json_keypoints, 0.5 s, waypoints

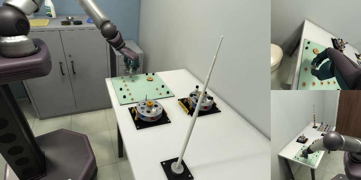R 541 -39 61, 0 0 -100, 82 -57 0, 9, tips 14 34 125, 24 57 126, 6 59 126, -10 40 61, -21 39 56. Base. Camera 151 -760 486, 42 71 -57, 87 -48 4
{"arm": {"points": [541.2, -38.8, 180.9, 529.2, -30.6, 60.9, 553.3, -47.2, 60.9], "thumb": [14.2, 33.6, 124.7], "index": [24.1, 56.9, 126.0], "middle": [5.9, 58.9, 125.6], "ring": [-9.7, 40.1, 61.5], "little": [-20.9, 39.3, 56.1]}, "base": [0.0, 0.0, 0.000]}

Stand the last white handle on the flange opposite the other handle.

{"arm": {"points": [514.4, -146.2, 240.8, 506.1, -140.8, 120.8, 522.6, -152.1, 120.8], "thumb": [14.9, 38.8, 123.6], "index": [23.3, 53.5, 124.3], "middle": [5.9, 56.9, 125.0], "ring": [-9.9, 40.3, 60.9], "little": [-20.8, 40.0, 55.4]}, "base": [0.1, 0.0, 0.000]}
